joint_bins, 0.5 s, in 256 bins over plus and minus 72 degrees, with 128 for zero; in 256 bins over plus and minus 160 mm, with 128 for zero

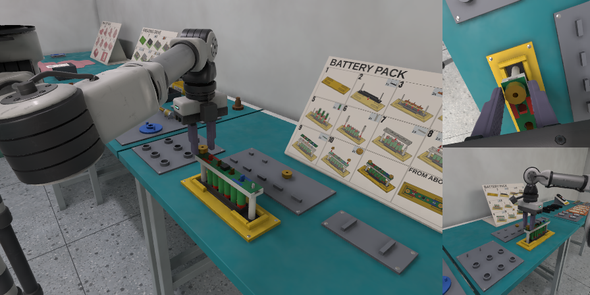R joints 93 93 -80 130 -82 95 -49, 562 -173 100, 0 0 -100, 100 -8 0, 32. Torso joints 585. Base. Camera 230 -702 409, 53 72 -45, 80 -59 -1

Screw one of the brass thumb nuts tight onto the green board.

127 123 130 129 125 132 29 74 128 128 128 128
